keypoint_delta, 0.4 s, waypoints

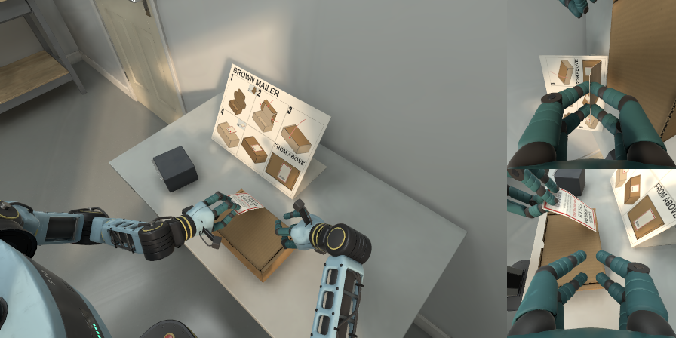R 52 709 385, -48 67 57, 77 0 64, 12, tips 19 -14 131, 19 14 131, -19 14 131, -19 -14 131. L -94 692 440, 68 38 63, -27 93 -26, 0, tips 18 3 130, 19 -6 131, -19 -6 130, -19 4 129. Base. Camera 852, -4 77 63, 100 5 0

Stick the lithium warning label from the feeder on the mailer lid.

R500500499497500498504500504t500500500i500500500m500500500r500500500 L547502444491510502492511503t500471478i500542462m500540464r500463466 B500500500
